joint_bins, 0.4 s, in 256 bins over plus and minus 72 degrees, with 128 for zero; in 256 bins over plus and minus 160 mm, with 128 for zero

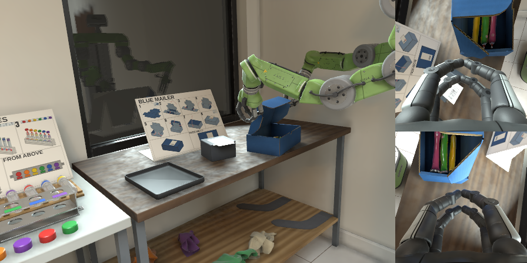R joints 14 40 32 23 69 -110 4, 702 -207 174, 19 52 -83, 91 23 36, 0, tips 18 -6 147, 18 7 147, -18 7 147, -18 -6 147. L joints 10 -3 58 57 60 -106 36, 632 177 175, 44 -37 -82, -90 -21 -38, 0, tips 18 10 143, 18 -1 143, -18 -6 143, -18 5 143. Torso joints 713. Base. Camera -193 1088 426, 77 -59 -24, -62 -78 -7

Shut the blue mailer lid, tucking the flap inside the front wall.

124 131 124 126 127 134 127 0 128 129 128 128 127 128 128 127 127 128 129 127 127 127 128 129 127 129 129 0 128 128 129 128 127 129 128 127 129 128 129 129 128 128 128 128
